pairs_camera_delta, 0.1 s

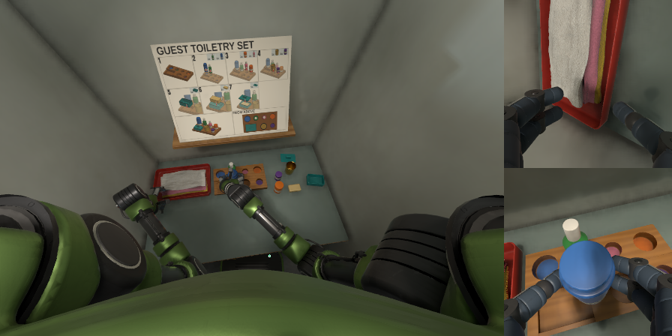R -99 43 877, 4 -31 95, 100 4 -3, 45, tips 0 -32 145, 12 31 146, -12 31 146. L -441 144 824, -9 -12 99, 11 98 13, 53, tips 0 36 146, 12 -34 147, -12 -34 147. Base. Head 0 60. Camera 1711, 0 -50 -87

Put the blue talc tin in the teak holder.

R: position x=-30 y=+2 z=-1 rotation rx=+0.0 ry=-0.5 rz=-0.8 grip=-15 thumb thumb_x=+0 thumb_y=+10 thumb_z=-2 index index_x=+0 index_y=-10 index_z=-2 middle middle_x=+0 middle_y=-8 middle_z=-1 | L: position x=+0 y=+0 z=+0 grip=+1 thumb thumb_x=+0 thumb_y=-1 thumb_z=+0 index index_x=+0 index_y=+0 index_z=+0 middle middle_x=+0 middle_y=+0 middle_z=+0 | base forward=+0 left=+0 turn_left=+0.0 | head pan=+0.1 tilt=+0.0
